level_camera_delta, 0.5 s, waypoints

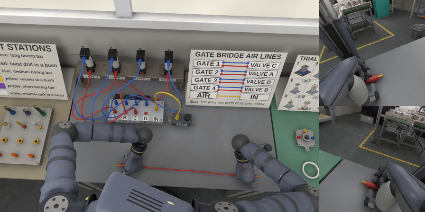R 418 1195 169, 41 91 -3, -7 0 -100, 10, tips 18 29 106, 18 65 107, 6 44 74, -10 40 66, -21 39 60. L -166 1195 217, -40 91 4, 8 0 100, 10, tips 18 -29 106, 18 -64 107, 7 -44 74, -10 -40 66, -22 -40 59. Base. Camera 1191, 0 92 40, 100 0 0

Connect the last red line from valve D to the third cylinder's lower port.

R500501500501500500491t499506501i500493501m500500500r500500499l500500500 L499502500500499500491t499495501i501508501m500500499r500500499l500500500 B500500500
